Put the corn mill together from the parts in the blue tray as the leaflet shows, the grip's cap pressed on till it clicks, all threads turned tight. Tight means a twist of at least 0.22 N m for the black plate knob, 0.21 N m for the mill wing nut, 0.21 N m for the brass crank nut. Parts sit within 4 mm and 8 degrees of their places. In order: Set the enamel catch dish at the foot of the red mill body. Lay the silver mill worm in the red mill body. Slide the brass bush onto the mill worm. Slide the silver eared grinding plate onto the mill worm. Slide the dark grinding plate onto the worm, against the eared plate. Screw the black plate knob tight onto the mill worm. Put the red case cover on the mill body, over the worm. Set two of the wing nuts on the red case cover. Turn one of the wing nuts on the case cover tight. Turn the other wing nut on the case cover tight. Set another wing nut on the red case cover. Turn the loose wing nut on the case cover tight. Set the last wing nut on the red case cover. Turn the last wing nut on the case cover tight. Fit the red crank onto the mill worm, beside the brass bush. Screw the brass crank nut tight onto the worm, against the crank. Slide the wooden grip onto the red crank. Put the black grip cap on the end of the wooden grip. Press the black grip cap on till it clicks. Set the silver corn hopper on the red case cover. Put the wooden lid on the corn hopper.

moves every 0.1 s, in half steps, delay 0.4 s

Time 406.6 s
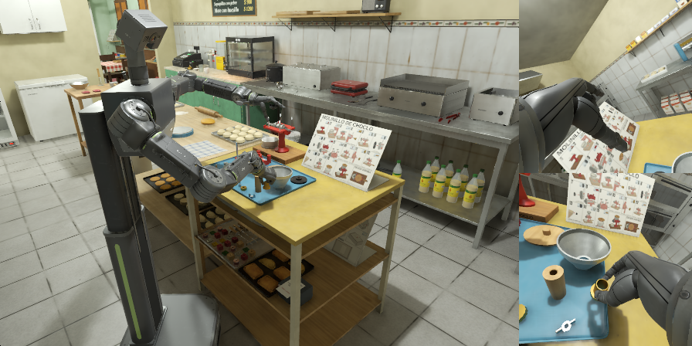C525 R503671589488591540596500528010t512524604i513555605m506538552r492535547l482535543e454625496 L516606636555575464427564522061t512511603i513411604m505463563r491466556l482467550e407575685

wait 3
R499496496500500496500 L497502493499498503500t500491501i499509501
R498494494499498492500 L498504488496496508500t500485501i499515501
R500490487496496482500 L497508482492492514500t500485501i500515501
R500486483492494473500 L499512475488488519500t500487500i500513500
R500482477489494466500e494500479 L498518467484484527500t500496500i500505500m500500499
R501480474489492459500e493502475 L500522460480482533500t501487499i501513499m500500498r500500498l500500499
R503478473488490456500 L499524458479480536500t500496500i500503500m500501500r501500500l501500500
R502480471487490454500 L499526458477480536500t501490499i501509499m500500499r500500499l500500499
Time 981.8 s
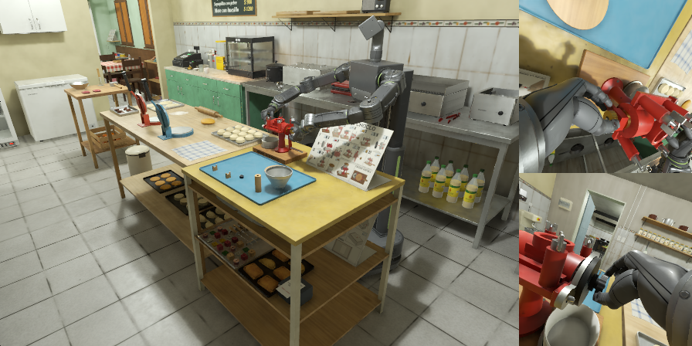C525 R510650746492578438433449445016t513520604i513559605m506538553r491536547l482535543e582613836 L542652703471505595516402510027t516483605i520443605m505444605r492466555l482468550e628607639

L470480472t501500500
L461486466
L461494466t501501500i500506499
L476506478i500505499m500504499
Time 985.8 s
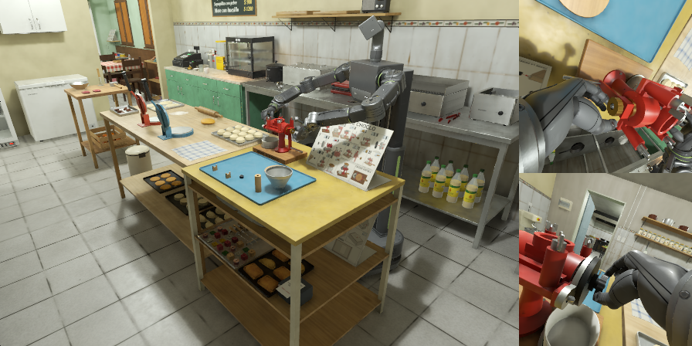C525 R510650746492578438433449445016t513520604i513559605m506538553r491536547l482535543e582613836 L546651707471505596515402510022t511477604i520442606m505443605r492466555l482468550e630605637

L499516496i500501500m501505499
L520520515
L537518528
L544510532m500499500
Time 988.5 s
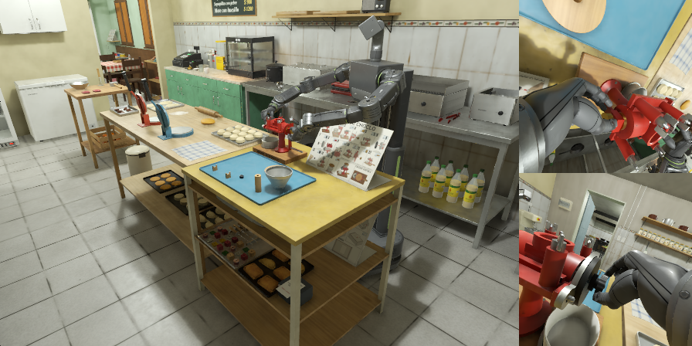C525 R510650747492578438433450445016t513520604i513559605m506538553r491536547l482535543e582613836 L540651702471505596515402510022t513478604i520444605m506443605r492466555l482468550e627607640

Lt498499500i500504500
hold
Li500504500
Lt500484496i499505498m499507498r500500499l501499499
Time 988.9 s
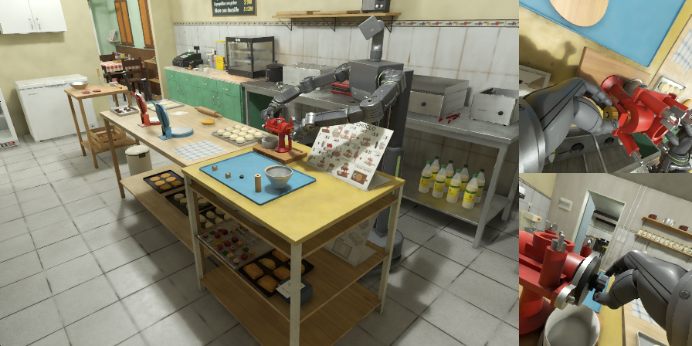C525 R510650746492578438433450445016t513520604i513559605m506538553r491536547l482535543e582613836 L543651704471505596515402510025t514480605i520443605m506442605r492466555l482468550e629606639

Lt502470489i498511496m499513495r500500497l501500498
Lt503461481i497517493m499518492
Lt503463482l501500498
Li497518493m499518492r500500498l501500498
Lt502465483r500500498
Lm500518492r500500498l500500498
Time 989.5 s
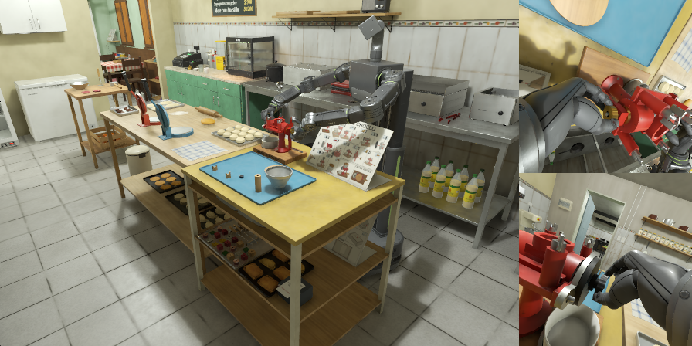C525 R510650746492578438433449445016t513520604i513559605m506538553r491536547l482535543e582613836 L543651704471505596515402510022t515479605i520445605m505444605r492466554l482467549e629606639

hold
Lt501465483r500500498l500500498
L504500501499500503500
L504500501491500511500
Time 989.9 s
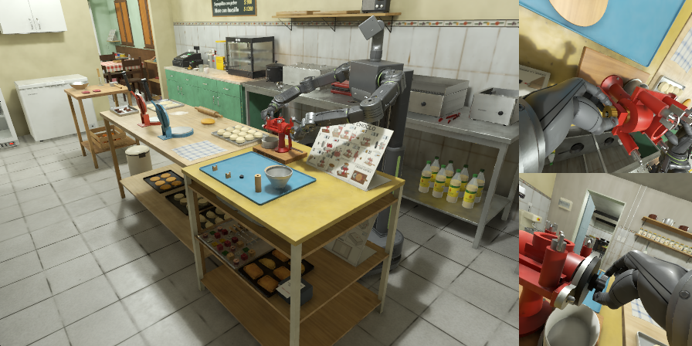C525 R510650746492578438433450445016t513520604i513559605m506538553r491536547l482535543e582613836 L542651704471505596516402510020t515477604i519445605m504444605r492466550l483467546e629606639

L504498501482500523500r500499498l500499499
L504498501474500530500
L504498501471500533500e499470492
L504498501471500535500
L504498501473500534500t498465483r499499499l500499499
L504498501480500523500
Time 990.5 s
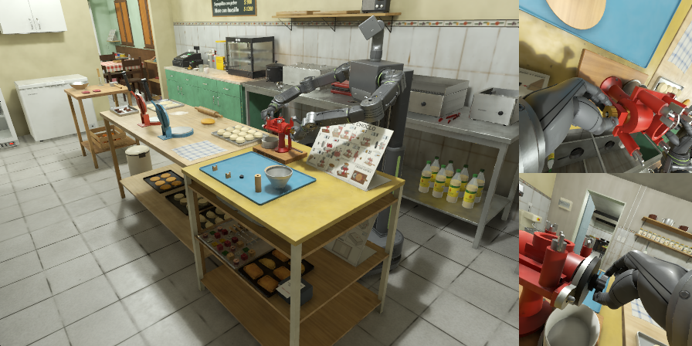C525 R510650746492578438433449445016t513520604i513559605m506538553r491536547l482535543e582613836 L542651704470507595521403514020t516477604i519445605m504444605r492466549l482467544e629605638

L503498501488502515500
Lt496465483r500499499
hold
L503500501498500501500
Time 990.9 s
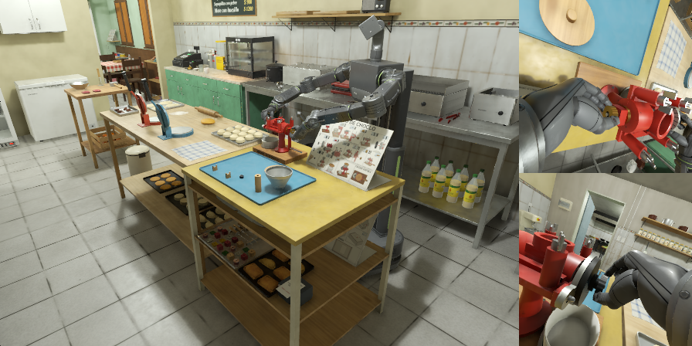C525 R510650746492578438433449445016t513520604i513559605m506538553r491536547l482535543e582614836 L543651704468516593538412528019t518477604i519445605m504445605r492465548l482466544e630600636

Lt495465483l500499500
hold
hold
L502500499489500512500
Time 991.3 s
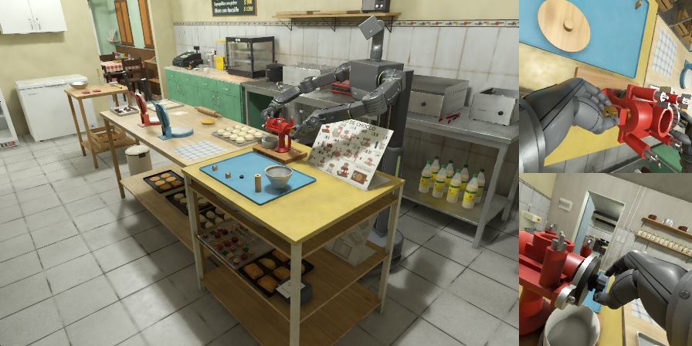C525 R510650746491578438433449445016t513520604i513559605m506538553r491536547l482535543e582614836 L543651704468518593544416532019t517477604i518445605m504445605r492464547l482465543e630599636

L504500501480500523500t494465483
L504500501472500530500
L505498503471500535500
L505498503470500535500e515530495
L504500501471500535500t492465483
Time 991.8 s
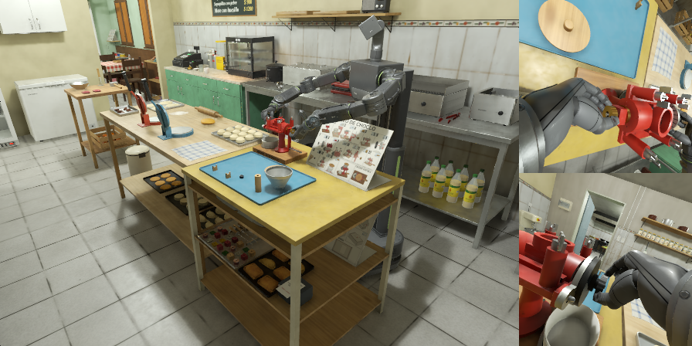C525 R510650746491578438433449445016t513520604i513559605m506538553r491536547l482535543e582614836 L543651704467519593545417533019t517477604i518445605m504445605r492464547l482464543e630598636

L503500501479500526500
hold
hold
Lt490465483i499519493m501517491
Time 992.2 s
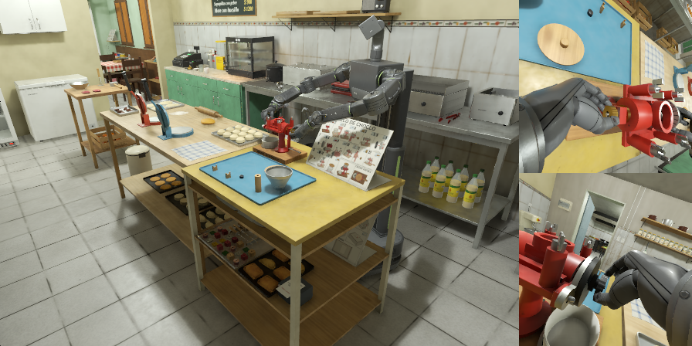C525 R510650746491578438433449446016t512519604i513559605m506538553r491536547l482535543e582614836 L543650704463527589560434545020t517477604i518445605m504445605r492464547l482464543e632600635

hold
hold
L503498501500500500500
Rt507538482i506464481 Lt491464482i498517493
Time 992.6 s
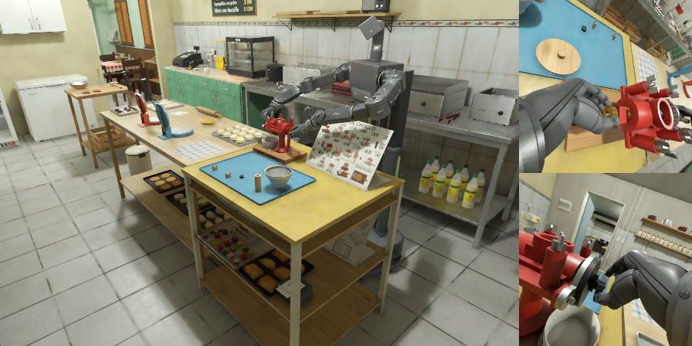C525 R510650746491578438434449446016t512519605i513558605m506538553r491536547l482535543e582614836 L543650704461530587565442549020t517477604i518445605m504445605r492464547l482464543e633602635

hold
hold
L503498501500500500500
hold
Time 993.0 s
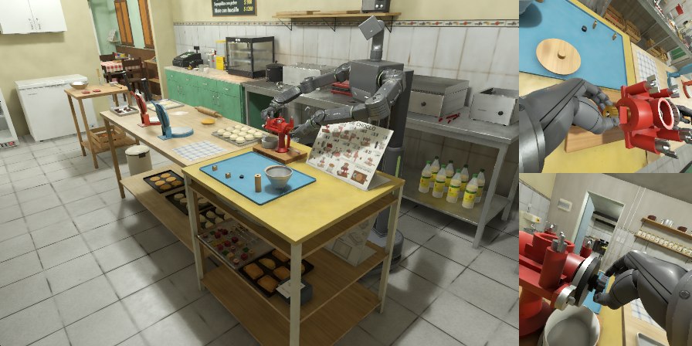C525 R510650746491578437434449446016t512519605i513558605m506538553r491536547l482535543e582614836 L543650704461529587565441549020t517477604i520445605m506444605r492464547l482464543e633603634

hold
hold
Rt505529490i504473490 Lt497475490i498512496m499513494
Rt502509498i501492498 Lt497492498i500504499m500504499
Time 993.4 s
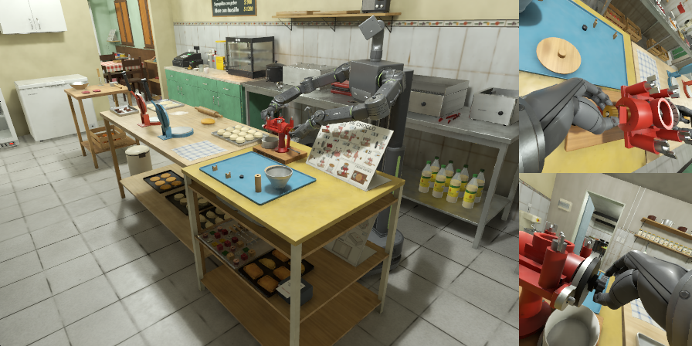C525 R510650746491578437434449446016t512519605i513558604m506538553r491536547l482535543e582614836 L543650704461529587564440549020t516477604i520445605m506444605r492464547l482464543e633602634

Rt500499500i501501500 Lt500501500i500499500m500499500
Rt500499500i501501500 Lt498502500i500499500
Rt500498500i500501500 L503498501t498502500i500499500m501498500
Rt500498500i500501500 Lt498502500i500499500m500498500
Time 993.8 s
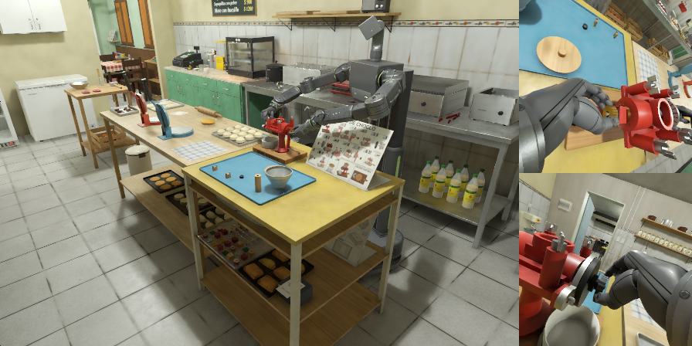C525 R510650746491578437434449446017t512519605i512558605m506538553r491536547l482535543e582614836 L543650704461529587563440548021t517477604i520444605m506443605r492464547l482464543e633602634

Rt501493499i500505500m500499502r500500501l500500501 Lt498507500i500495500m500495499r500500501l500500501
Rt501490499i500512500m500499505r500498503l500499503 Lt497511500i500489500m499490499r500501503l500502502
Rt501493500m500499506r500498506l501497504 Lt497508500i500491500m500493499r500502506l501502505
Rt500497500i500505500m500500506r500499503l500499503 Lt498503500i500496500m500497500r500501504l500501503
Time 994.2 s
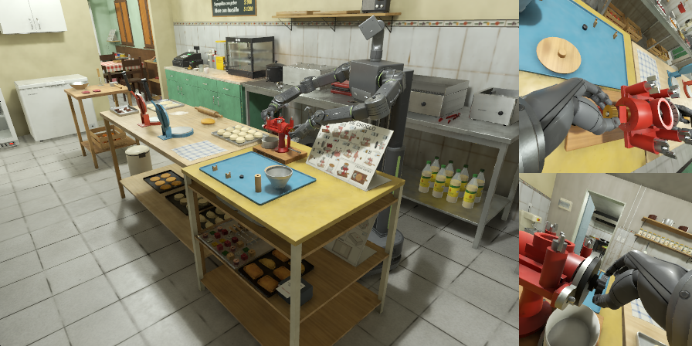C525 R510650746492578438433449445020t512517605i513561605m506538553r491536547l482535543e582613836 L543650704461529587564440549025t517479604i520442605m506441606r492464547l482464543e633602634

Ri500499500m500500504r500500502 Lm500501500
Rt500501500i500497500m500500503r500500502l500500501 Lt499499500r500500502l501501502
Rl500500502 Ll501501503
hold
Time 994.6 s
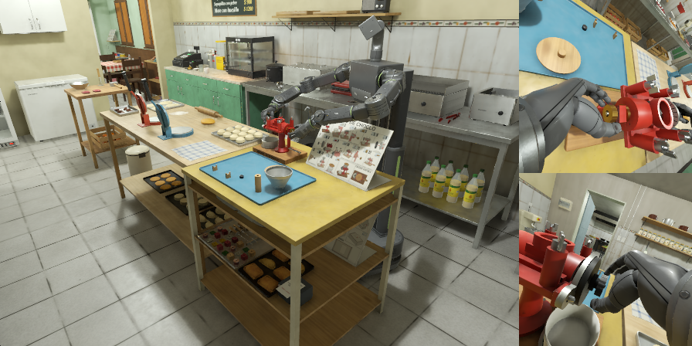C525 R510650747492578438433450445033t512508604i513572605m506537557r491534550l482534545e582613836 L543650704461529587564441549043t514488604i520433606m506432605r492465550l482466545e633602634

Rr500500502 Lr500500502
Rl501500501 Ll500500501
hold
Lr500501501
R503496501 L504498499
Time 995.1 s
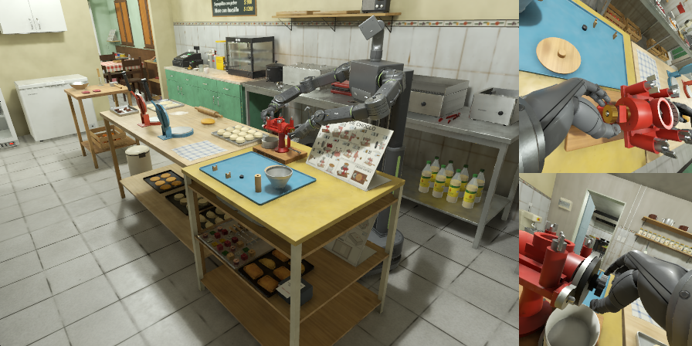C525 R510650746492578438433450445032t513509604i513570605m506537562r491534554l481534548e582613836 L543650704461529587564441549043t513488604i520433606m506433605r492466554l482467549e633602634

R499492511l500499501 L510500491497500503500
R494486521 L516498480495500504500
R489478537 L525490460
R485466545501498502500t500504500i500496500 L530472450
R492450539503492503500t500509500i500491500 L524436458
R499432523508484504500t500512500i500488500 L516404473501500502500e522428478
R509410508513472508500t500511500i500489500 L509380489
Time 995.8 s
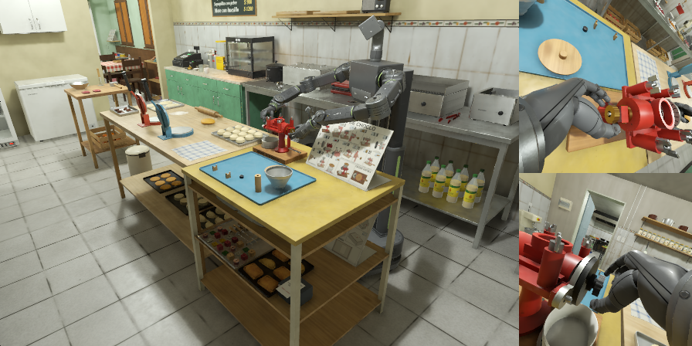C525 R509649748492578438433450445032t513509604i513570605m506537562r492534555l482533550e582613837 L544650703460530587565442550043t513488604i520433606m506433605r492467556l482467550e634602634

R517394494516464510500t500510500i500490500 L505368496
R523384486519458513500t500504499i500496499e475440487 L503364501500500500500
R526380483521458512500t501516495i502484495m500500498r500500498l500501498 L503366501
R528382482521456512500t500502500i500498500m499500500r500499500l501500500 L504378501e507434502
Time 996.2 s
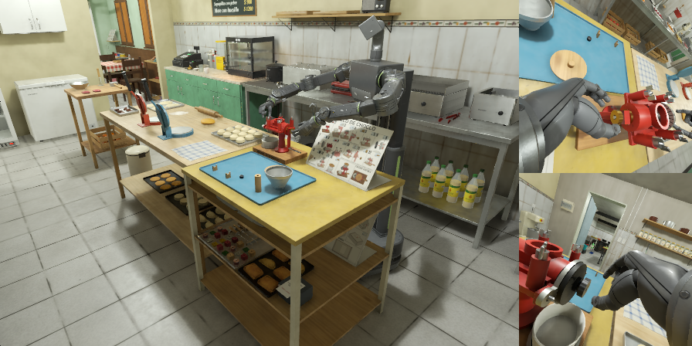C525 R507641754494580440437450440018t513518604i513560605m506537562r492534555l482533550e582608840 L548639696460530586565443550042t513488604i520433606m506433605r492467556l482467550e641592628

R528388482521456512500t501506499i501495499 L504394501
R527402480521456512500t502516493i503485493m500500498r500500499l500500499 L503420501
R527420480521456512500t500499501i500501501m500500501r500500501l500500501 L503446501
R527440480521456512500t501509497i501493498m500500499r500501499l500500499 L503470501
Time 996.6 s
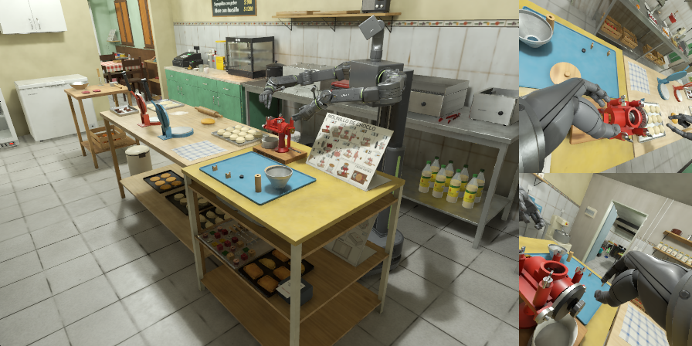C525 R511622753501585448457454423000t513530602i514547603m506537561r492534554l482533549e578598838 L548617695459530586565443551042t513488604i520433606m506433605r492467556l482467550e643580627

R527458480519456513500t499492503i498509503m500500502r500500501l500500501
R527478480519456513500
R527496480519456513500e479468450
R529518480521456512500e484464453 Le498498501
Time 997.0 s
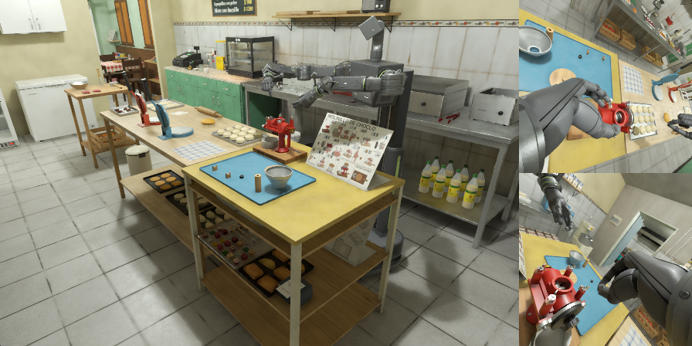C525 R515608750506591458478460411000t513535602i514544602m505536561r492534554l482533549e574592832 L548605695460530586565443550042t513488604i520433606m506433605r492467556l482467550e644575628

R530536482521456512500e485464454
R530554482521456512500e487472456
R528566482521456514500e489480455
R528576482520458515500e487484454
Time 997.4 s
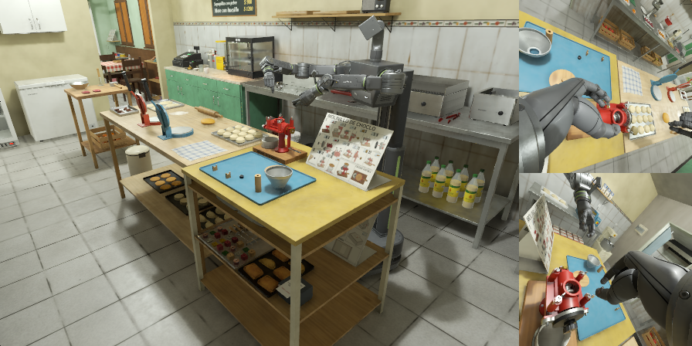C525 R519604747508595470505470405003t512528604i513551605m505537562r492534555l482533550e570588824 L548604695460530586565443550042t513488604i520433606m506433605r492467556l482467550e644574628

R528578482519458513500e491490454
R527572485518462511500e492498456
R525564487516466510500e493502460
R520548489513474508500
